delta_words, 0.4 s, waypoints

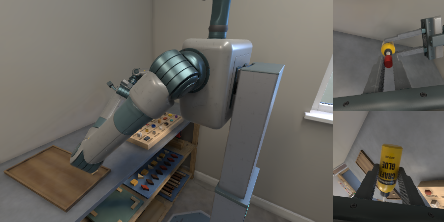R -328 433 1119, -46 69 -56, 82 57 1, 41. L -292 379 1017, -32 46 83, 53 -64 56, 17. Base. Camera 614, 1 40 92, 100 -2 0

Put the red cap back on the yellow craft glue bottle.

R up 1 tipaway 0 close 9 L near 1 tipaway 0 close 10 B516514607
